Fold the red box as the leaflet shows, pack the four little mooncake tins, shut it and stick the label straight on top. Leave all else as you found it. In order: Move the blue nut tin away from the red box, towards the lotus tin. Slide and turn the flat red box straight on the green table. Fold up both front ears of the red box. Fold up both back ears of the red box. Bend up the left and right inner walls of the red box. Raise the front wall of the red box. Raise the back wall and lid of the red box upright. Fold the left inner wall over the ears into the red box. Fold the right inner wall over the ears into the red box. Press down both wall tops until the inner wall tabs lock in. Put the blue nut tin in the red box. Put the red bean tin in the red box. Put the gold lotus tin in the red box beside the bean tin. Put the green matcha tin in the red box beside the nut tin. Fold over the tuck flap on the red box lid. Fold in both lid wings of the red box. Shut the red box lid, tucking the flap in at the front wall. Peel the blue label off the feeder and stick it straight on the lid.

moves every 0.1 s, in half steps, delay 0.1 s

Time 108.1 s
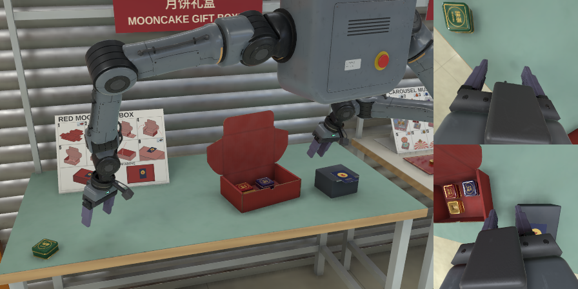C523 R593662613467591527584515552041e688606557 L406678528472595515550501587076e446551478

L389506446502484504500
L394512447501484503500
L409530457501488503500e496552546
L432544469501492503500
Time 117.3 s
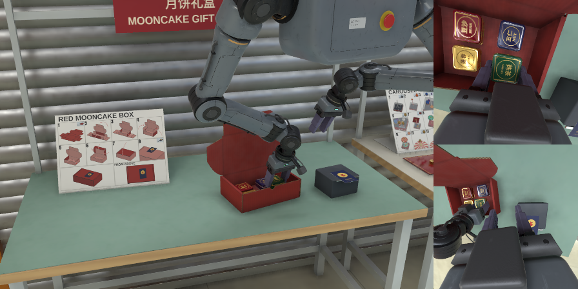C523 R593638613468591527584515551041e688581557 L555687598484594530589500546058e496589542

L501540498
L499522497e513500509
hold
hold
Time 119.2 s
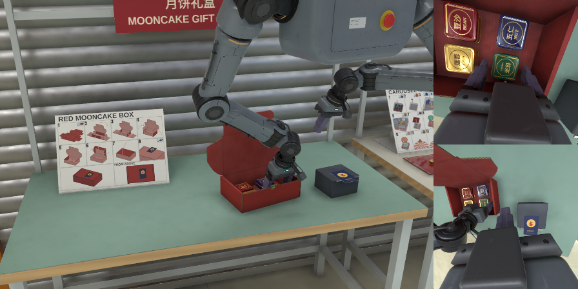C523 R593638613468591527584515552000e688581557 L555687598485594531589500545075e497589543

L462410485e451496451
L428438472501500498500e430486442
Re493506488 L419466466e427476447
Re478512461 L451484480e459484471
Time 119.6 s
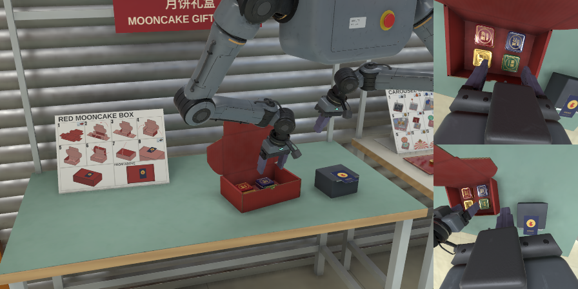C523 R593638613468591527584515552000e688581557 L547668595486594531589499545075e485588532

Re462516441 L489496495
Re455518434
Re449516435 L500502500500500500500
Re445512438
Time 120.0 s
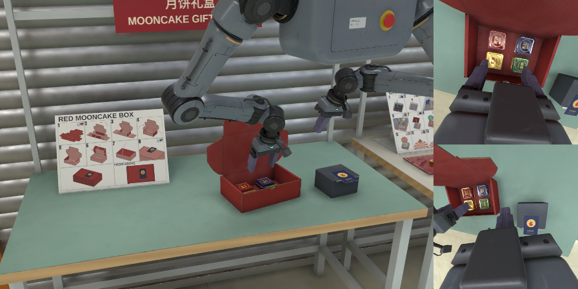C523 R593638613467591527584515552000e681584546 L541666592486594531589498545075e480586528

Re443508441
Re441506444
Re440504449
Re438502452
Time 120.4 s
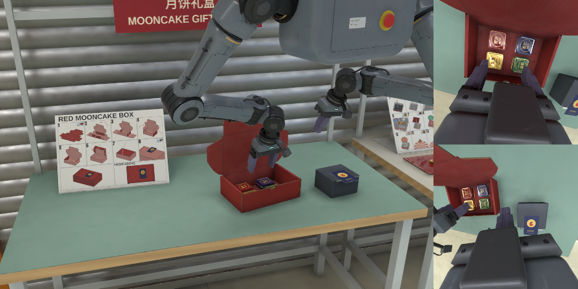C523 R593638613467591527584515552000e668587533 L541666592486594531589498545075e479586529

R499498502e438500457 L498498499
R468490505499502497500e476510501 L467490485
R426482507497502493500e532528583 L420480464501502498500
R402476507494502491500 L391474455502502497500
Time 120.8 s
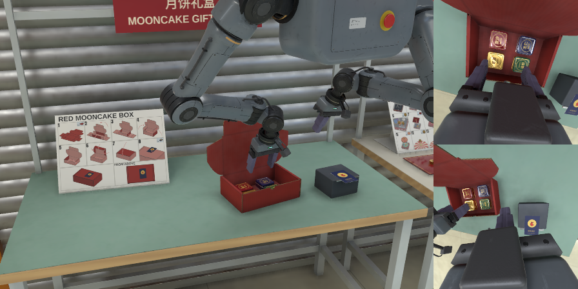C523 R590638613468591527585515551000e657588526 L538665591486594531589498545075e477585527

R403474506493502488500 L388472455e411424439
R410466506492502490500 L392474453501500496500e421420434
R414456508493502493500 L392474453501502496500e430416428
R412446507492502495500 L391474462501502498500e446420433
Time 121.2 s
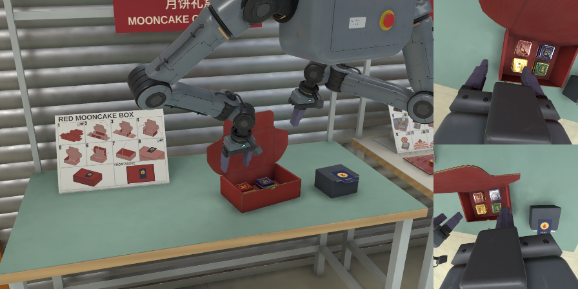C523 R570631615476594523586510549000e656597553 L514659581489594532590495544075e458569513

R419440514492500495500 L394476483503500499500e460428445
R427454531491500496500 L397480518504500501500e474446471
R431476550491500496500 L399482548504500505500
R454490544493500496500 L429488546502498504500
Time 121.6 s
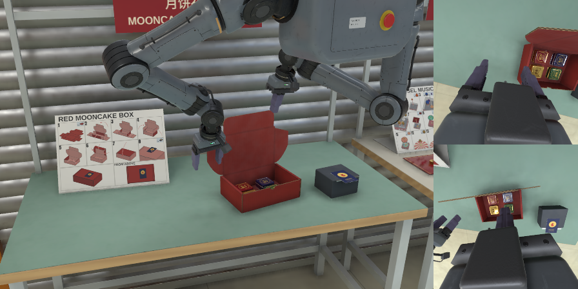C523 R552620619480597516587510548000e632601563 L490654577490593534590494543075e448553501

R482496520 L471494522
hold
hold
R499516504 L502500504500500500460
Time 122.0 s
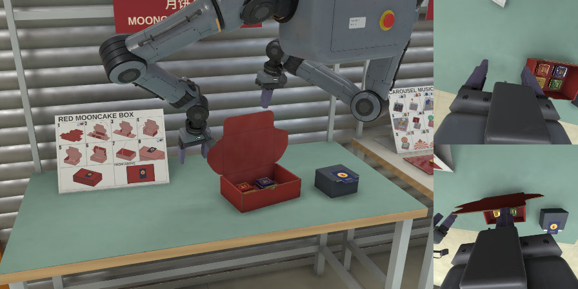C523 R546619624482597513587510548000e622600568 L481652583488593535590495544075e447551502

R499528504 L503500507501500498460
R504526498 L504500508499500497460
R506516487 L504500508
R513510473 L504500508499500497460
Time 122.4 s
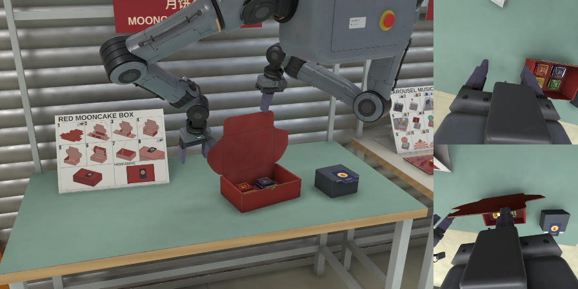C523 R546623625482597513587510548000e624601567 L482652584489593535590494544066e448552503

R519514460 L504502505499498497460
R522524455 L504502505499498497463
R522536455 L504500508
R520556458 L503498507501500498500
